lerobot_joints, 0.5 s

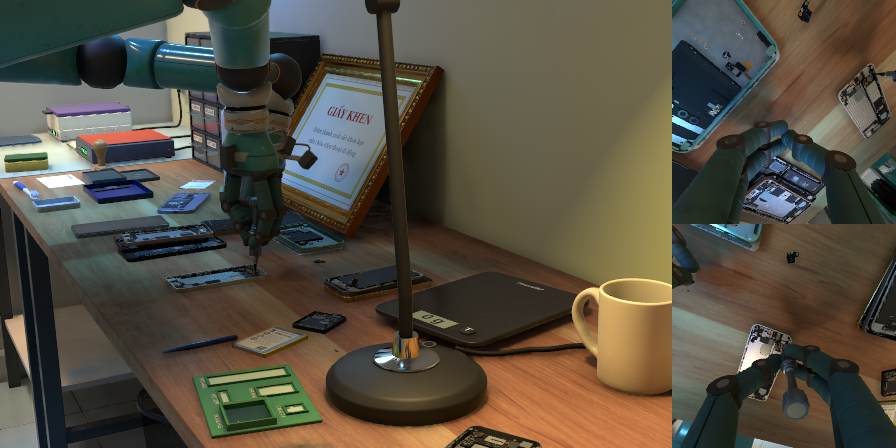R joints 128 52 -107 99 104 -64 135, 512 -95 64, 1 0 -100, 39 -92 1, 3, tips 0 -9 145, 12 9 146, -12 13 146. L joints 105 34 -73 59 -79 91 -91, 563 42 38, -28 -12 -95, -70 -65 29, 0, tips 0 6 145, 12 -4 146, -12 -3 146. Torso joints 380. Base. Camera 71 -1256 391, 43 87 -25, 90 -45 -2
{"right_j1.pos": 128.3, "right_j2.pos": 51.8, "right_j3.pos": -107.1, "right_j4.pos": 99.5, "right_j5.pos": 103.8, "right_j6.pos": -64.0, "right_j7.pos": 135.3, "right_grip.pos": 3, "right_thumb_x.pos": 0.0, "right_thumb_y.pos": -9.4, "right_thumb_z.pos": 145.0, "right_index_x.pos": 11.5, "right_index_y.pos": 9.1, "right_index_z.pos": 145.9, "right_middle_x.pos": -11.5, "right_middle_y.pos": 12.6, "right_middle_z.pos": 145.5, "left_j1.pos": 105.5, "left_j2.pos": 33.6, "left_j3.pos": -73.1, "left_j4.pos": 58.5, "left_j5.pos": -78.6, "left_j6.pos": 91.0, "left_j7.pos": -90.9, "left_grip.pos": 0, "left_thumb_x.pos": 0.0, "left_thumb_y.pos": 5.7, "left_thumb_z.pos": 145.1, "left_index_x.pos": 11.5, "left_index_y.pos": -3.9, "left_index_z.pos": 146.2, "left_middle_x.pos": -11.5, "left_middle_y.pos": -3.2, "left_middle_z.pos": 146.3, "t1.pos": 380.4, "forward.pos": 0.0, "left.pos": 0.0, "turn_left.pos": 0.0}

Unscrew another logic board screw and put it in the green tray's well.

{"right_j1.pos": 124.6, "right_j2.pos": 52.5, "right_j3.pos": -102.6, "right_j4.pos": 100.2, "right_j5.pos": 100.9, "right_j6.pos": -66.9, "right_j7.pos": 76.2, "right_grip.pos": 0, "right_thumb_x.pos": 0.0, "right_thumb_y.pos": 10.9, "right_thumb_z.pos": 134.6, "right_index_x.pos": 11.5, "right_index_y.pos": -1.5, "right_index_z.pos": 141.2, "right_middle_x.pos": -11.5, "right_middle_y.pos": -9.3, "right_middle_z.pos": 135.5, "left_j1.pos": 105.3, "left_j2.pos": 33.4, "left_j3.pos": -73.2, "left_j4.pos": 58.2, "left_j5.pos": -78.6, "left_j6.pos": 90.9, "left_j7.pos": -91.1, "left_grip.pos": 0, "left_thumb_x.pos": 0.0, "left_thumb_y.pos": 3.9, "left_thumb_z.pos": 144.4, "left_index_x.pos": 11.5, "left_index_y.pos": -2.4, "left_index_z.pos": 145.4, "left_middle_x.pos": -11.5, "left_middle_y.pos": -1.6, "left_middle_z.pos": 145.9, "t1.pos": 381.6, "forward.pos": 0.0, "left.pos": 0.0, "turn_left.pos": 0.0}
